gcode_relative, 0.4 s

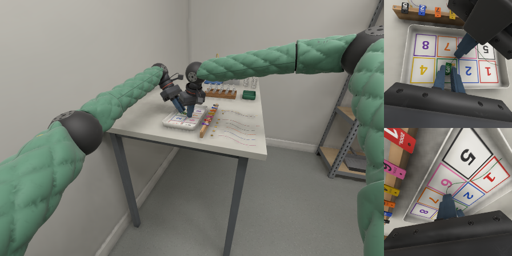R 850 -302 19, 27 5 -96, -16 99 0, 0. L 907 -283 27, -44 -38 -81, -65 76 0, 14. Camera 148 -39 343, 82 -32 -47, -37 -93 0

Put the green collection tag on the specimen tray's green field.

T1 G91 G1 X-1.3 Y-0.2 Z0.1 A0.1 B0.1 C-0.5 S0.0
T2 G91 G1 X0.4 Y0.1 Z2.1 A0.0 B0.0 C0.0 S10.3
